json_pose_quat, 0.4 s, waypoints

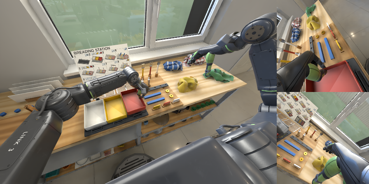R 373 -465 1093, 0 0 -100, 100 0 0, 96, tips 15 -12 123, 21 106 124, 4 106 125, -13 107 122, -28 104 102. L 455 -182 876, 0 21 -98, -22 96 20, 0, tips 15 -40 123, 17 -51 124, 6 -45 63, -10 -43 56, -22 -42 51. Base. Camera 96 -31 1370, 62 -23 -75, -35 -94 0
{"right": {"position": [0.373, -0.465, 1.093], "rotation": [0.001, -0.707, -0.707, 0.000], "gripper": 0.096, "thumb": [0.015, -0.012, 0.123], "index": [0.021, 0.106, 0.124], "middle": [0.004, 0.106, 0.125], "ring": [-0.013, 0.107, 0.122], "little": [-0.028, 0.104, 0.102]}, "left": {"position": [0.455, -0.182, 0.876], "rotation": [0.013, -0.109, 0.989, 0.102], "gripper": 0.000, "thumb": [0.015, -0.040, 0.123], "index": [0.017, -0.051, 0.124], "middle": [0.006, -0.045, 0.063], "ring": [-0.010, -0.043, 0.056], "little": [-0.022, -0.042, 0.051]}, "base": [0.000, 0.000, 0.000]}

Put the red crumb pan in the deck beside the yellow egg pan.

{"left": {"position": [0.454, -0.182, 0.866], "rotation": [0.013, -0.109, 0.989, 0.103], "thumb": [0.023, -0.074, 0.103], "index": [0.023, -0.021, 0.106], "ring": [-0.010, -0.042, 0.056]}}
